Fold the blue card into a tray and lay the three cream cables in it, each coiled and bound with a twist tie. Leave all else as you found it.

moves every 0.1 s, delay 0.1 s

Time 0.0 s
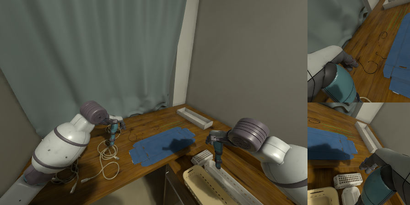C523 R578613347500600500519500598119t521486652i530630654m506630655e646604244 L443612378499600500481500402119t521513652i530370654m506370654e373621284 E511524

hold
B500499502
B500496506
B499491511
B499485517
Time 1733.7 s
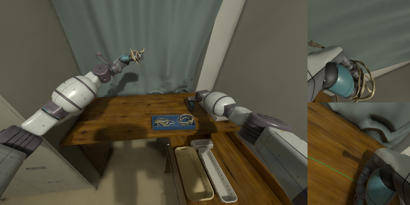C535 R591663454500600500496500600000t524548633i528564634m508555585e607582318 L479534423597476500500500400000t522447653i531435656m506443653e372585303 E500536

R500506499t501504499i501496500
Rt501506498i501494498m500500498
Rm500500496
Rt501505498
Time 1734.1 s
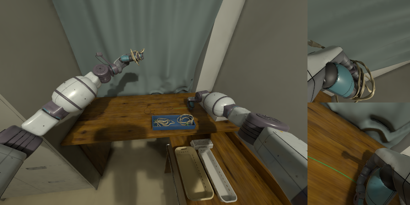C535 R591663454500600501496499600000t524549633i528564634m508555584e606582318 L479535423597476500500500400000t522447653i531435656m506443653e372586304 E500536

Rm500500496
R503506497m500501497
R510506490e515498493
R518506483
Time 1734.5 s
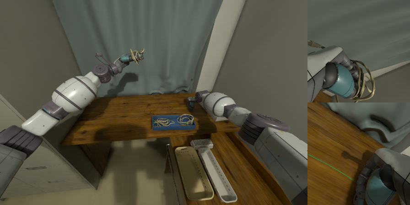C535 R592663454500600501496499600000t524549632i528563634m509555580e607582318 L479535423597476500500500400000t522447653i531435656m506443653e373586304 E500536

R524506478499501500500
R525506477
R524506477499502500500
R521506477499504500500
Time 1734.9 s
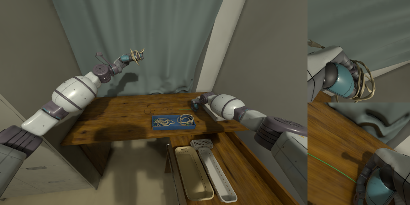C535 R599663447500600501497499600000t524549632i528563634m509556579e618581311 L479534423597476500500500400000t522447653i531435656m506443653e372586304 E500536

R519506475499506500500
R518506473499507500500
R516506472499510500500e526495479
R514506472499512500500
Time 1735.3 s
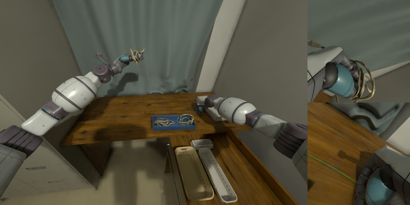C535 R606663437500600501505499600000t524549632i528563634m509556579e630580302 L479534423597476500500500400000t522447653i531435656m506443653e373586303 E500536

R512506471499513499500
R511506470498515499500
R509506470498516500500
R507506469499518500500
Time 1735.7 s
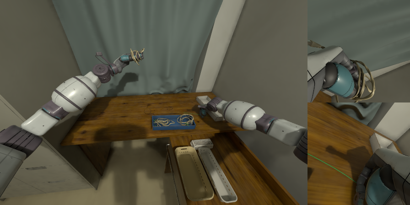C535 R611663425500600501526499596000t524549632i528563634m509556579e638579294 L479534423597476500500500400000t522447653i531435656m506443653e372585303 E500536

R505506469499519500500
R503506469499520500500e509500488
R502506469498521499500
R500506469498522499500
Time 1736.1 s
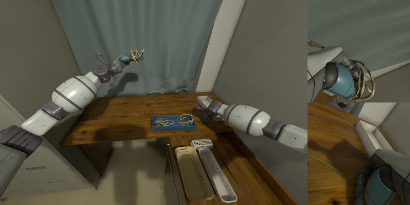C535 R612663414499600502548499588000t524549632i528563634m509556579e644579287 L479534423597476500500500400000t522447653i531435656m506443653e372586303 E500536

R499506469498523499500
R499506468498524500500
R499506468498525500500
R499506468498525499500e498505500
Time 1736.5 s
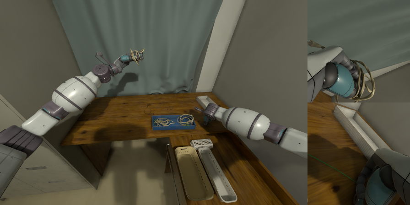C535 R612663401499600502577500564000t524549632i528563634m509556579e646581284 L479534423597476500500500400000t522447653i531435656m506443653e373586303 E500536

R498506469498525499500e497505502
R497506469498526499500e496506503
R496506469498526500500
R497506471498524500500
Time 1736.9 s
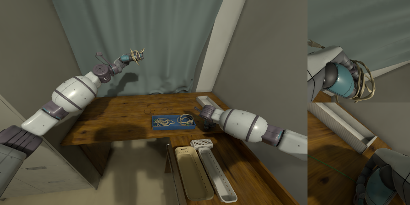C535 R611663390500600502593500537000t524549632i528563634m509556579e645582284 L479534423597476500500500400000t522447653i531435656m506443653e372586303 E500536

R498506481498515499500
hold
hold
R500506498498500500500
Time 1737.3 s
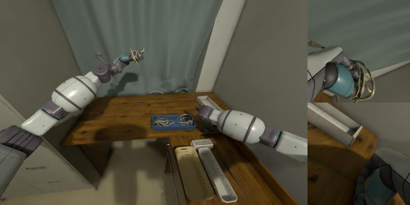C535 R610663383500600502599499515000t524549632i528563634m509556579e644584284 L479534423597476500500500400000t522447653i531435656m506443653e372585304 E500536

hold
R500502498t501503499i500498500m500500501
R500495498t500499500i499504501m500499506
R501491497t500494500i498511501m500498511
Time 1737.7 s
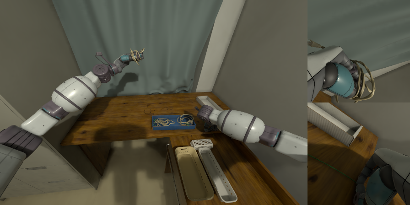C535 R610663382500600501599500516000t524548633i528563634m509556580e644584284 L479534423597476500500500400000t522447653i531435656m506443653e372585303 E500536

R502489496t500493501i498512501m500499507
R502492493
R503496490m500500503
R504499489m500500503
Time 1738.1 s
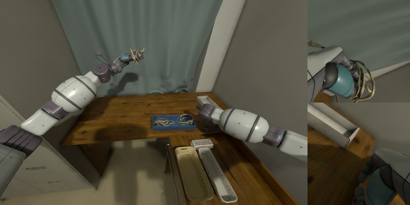C535 R610659380500600500599499516003t524542633i526576635m509554588e645583282 L479534423597476500500500400000t522447653i531435656m506443653e372585303 E500536

R504500488
R504501488m500500503
R505501488m500500502e507494492
R503501491
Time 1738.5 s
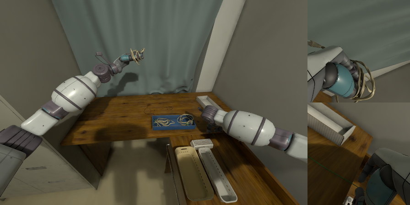C535 R612659375501600500599499516004t524541634i526576636m509554592e648582279 L479534423597476500500500400000t522447653i531435656m506443653e372585303 E500536

R501500495
hold
R500501500
hold
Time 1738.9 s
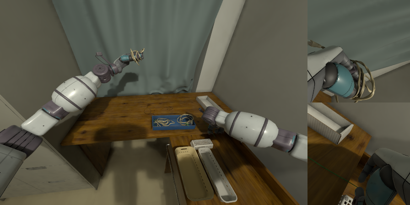C535 R613659373500600500599500515004t524541634i526576636m509554592e650581277 L479534423597476500500500400000t522447653i531435656m506443653e372585303 E500536

hold
hold
R502506499
R503512497
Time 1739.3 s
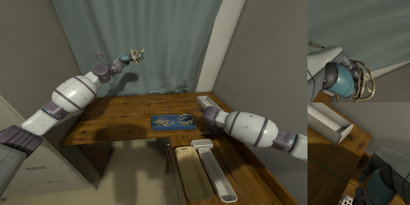C535 R613659374500600500599500515004t524541634i526576636m509554592e650581277 L479534423597476500500500400000t522447653i531435656m506443653e372585303 E500536

R504515496
R504513497
R503508498
R501503499
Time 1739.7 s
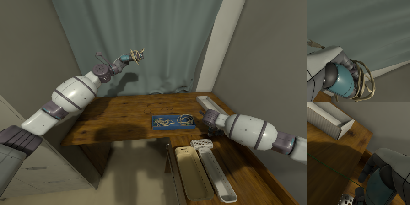C535 R614664372500600500599500516004t524541634i526576636m509554592e650582276 L479534423597476500500500400000t522447653i531435656m506443653e372585303 E500536

hold
Rt500502500i500498500
Rt501505500i501495500
Ri501495500
Rt500504500i501495500
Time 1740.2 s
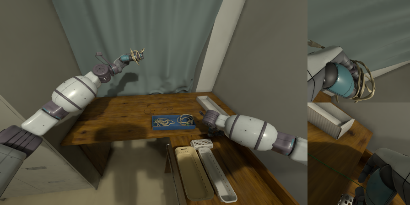C535 R614665372500600500599500516001t524543634i527575636m509554592e650583276 L479534423597476500500500400000t522447653i531435656m506443653e372585303 E500536

Rt500503500i501495500
Rt499503500i500495500
Rt500504500i500495500
Rt500504499i500495499
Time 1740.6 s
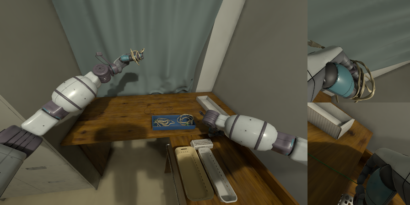C535 R614665372500600500599500516000t524547634i528568636m509554593e650583276 L479534423597476500500500400000t522447653i531435656m506443653e372586303 E500536

Rt500505500i501495499
Rt500505499
hold
Rt500503498
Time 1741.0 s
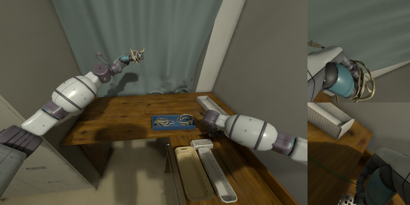C535 R614665372500600500599500516000t524550635i528565636m509554593e650583276 L479534423597476500500500400000t522447653i531435656m506443653e372586303 E500536

Rt501505496i501494496m500500497
Rt501508495i501492495m500499496
hold
Rm500500496
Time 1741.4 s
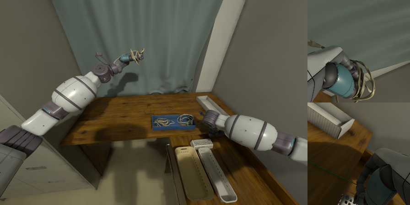C535 R614665372500600500599500516000t524550634i528565636m509554590e650583276 L479534423597476500500500400000t522447653i531435656m506443653e372586303 E500536

Rm500500496
Rm500500496
Rm500500496
Rm500500496
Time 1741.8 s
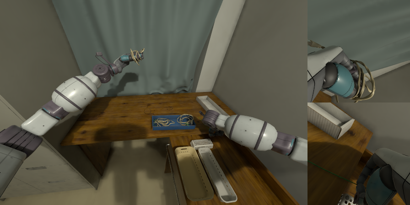C535 R614665372500600500599500516000t524550634i528565636m509553585e650583276 L479534423597476500500500400000t522447653i531435656m506443653e372586303 E500536

Rm500500496
Rm500501497
Rm500501498
R500499500m500502498
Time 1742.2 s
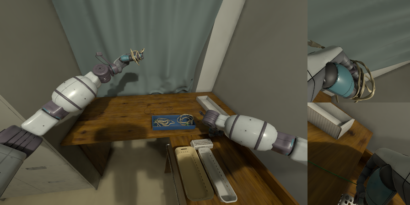C535 R614665372500600500599500516000t524550634i528565636m509554581e650583276 L479534423597476500500500400000t522447653i531435656m506443653e372586303 E500536

R500494500
R500488500
R500481500
R500476500
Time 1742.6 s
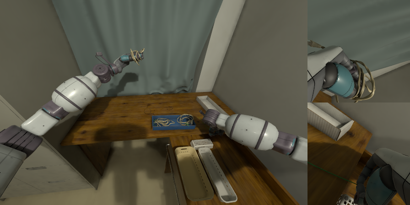C535 R614663372500600500599500516000t524550634i528565636m509556579e650582276 L479534423597476500500500400000t522447653i531435656m506443653e372586303 E500536

R499469500e505487500
R500464500e505484500
R500460501e505484500
R500458501
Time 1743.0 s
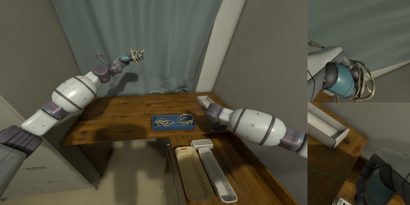C535 R614650372501600500599499516000t524550634i528565636m509556579e652577275 L479534423597476500500500400000t522447653i531435656m506443653e372586303 E500536

R500459500
R500461500
R501475500
R500492499
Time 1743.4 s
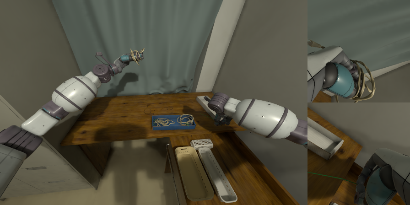C535 R614633372500600501599500515000t524550634i528565636m509556579e654571275 L479534423597476500500500400000t522447653i531435656m506443653e372586303 E500536

R500500500
hold
hold
hold
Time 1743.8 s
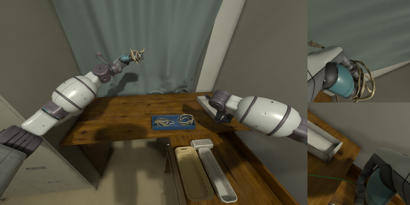C535 R614630372500600500599500515000t524550634i528565636m509556579e654571275 L479534423597476500500500400000t522447653i531435656m506443653e372585303 E500536

hold
hold
hold
hold
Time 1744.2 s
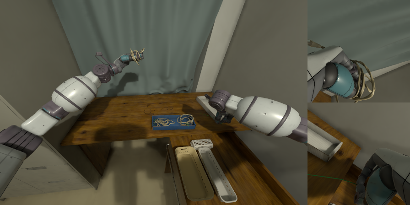C535 R614630372500600500599500515000t524550634i528565636m509556579e654571275 L479534423597476500500500400000t522447653i531435656m506443653e372585303 E500536

hold
hold
hold
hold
